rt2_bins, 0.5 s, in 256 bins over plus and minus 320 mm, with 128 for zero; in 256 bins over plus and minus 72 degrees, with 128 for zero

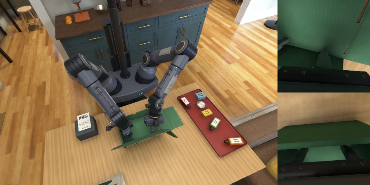R 451 -123 16, 0 18 -98, -100 0 0, 90. L 513 7 26, 36 -25 -90, 6 97 -25, 0. Base. Camera 849 -153 901, -60 17 -78, 35 93 -6

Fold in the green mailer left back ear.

0 128 128 128 128 128 128 46 117 138 128 123 134 126 255 128 128 128
